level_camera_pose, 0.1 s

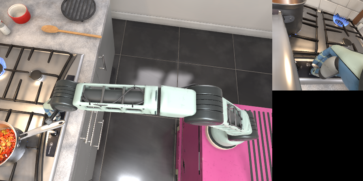R -276 755 173, 1 93 -36, -83 21 51, 8, tips 13 31 104, 20 52 105, 5 52 105, -8 34 55, -18 33 50. Camera 795, 5 93 36, 100 -5 0
R431689293501593464417521551008t500500500i500500500m500500500r500500500l500500500

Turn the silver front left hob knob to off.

R431689293501593464417521551000t502516493i499491497m500491496r500500497l501500498
